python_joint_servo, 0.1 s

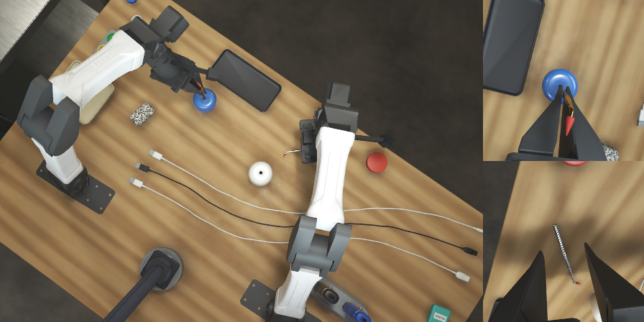R joints 20 34 73 76 91 -104, 469 -203 67, -4 -4 -100, -83 -56 6, 50. L joints 8 16 100 59 64 100, 404 136 98, 1 -44 -90, -100 -2 0, 5. Camera 184 -101 1281, 11 6 -99, 53 -85 1
right.servo_j([0.344, 0.595, 1.267, 1.333, 1.594, -1.820])
right.gripper.move(0.050)
left.servo_j([0.144, 0.280, 1.746, 1.035, 1.119, 1.752])
left.gripper.move(0.005)

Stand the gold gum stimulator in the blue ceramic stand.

left.servo_j([0.144, 0.283, 1.765, 1.014, 1.120, 1.752])
left.gripper.move(0.000)
